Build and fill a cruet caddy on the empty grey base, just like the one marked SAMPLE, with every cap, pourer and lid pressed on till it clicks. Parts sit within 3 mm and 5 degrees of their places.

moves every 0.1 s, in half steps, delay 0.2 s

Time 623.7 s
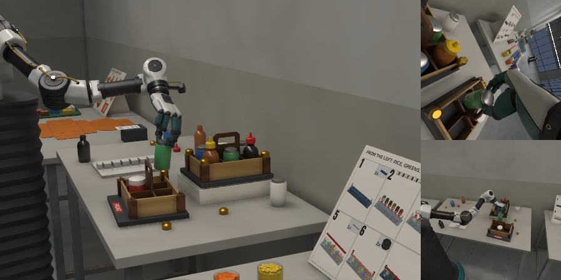C513 R462601663474595481562501421034t515521624i524570625m507569625r490540563l480536558e377563696

hold
hold
hold
hold
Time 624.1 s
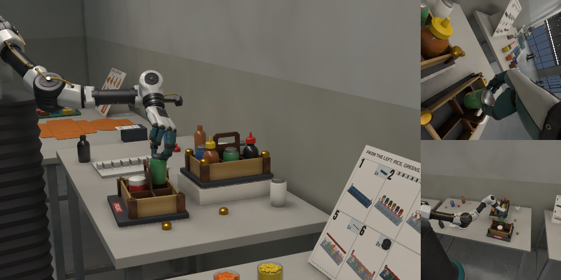C513 R459607660475595480562500421034t516521624i524570625m507569625r490540563l480536558e374563693

hold
R497498502501500497500
R498498501502500492500
R498496501502500489500
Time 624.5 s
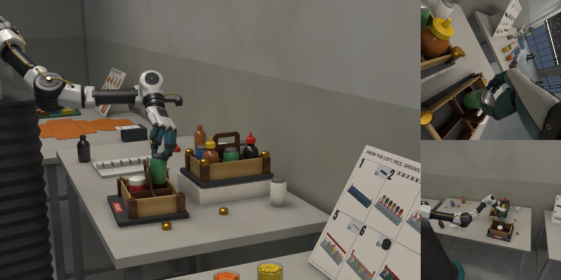C513 R459607660475595480562500421034t516521624i524570625m507569625r490540563l480536558e373563693

R498496501502500492500
hold
R497496502501500497500
hold
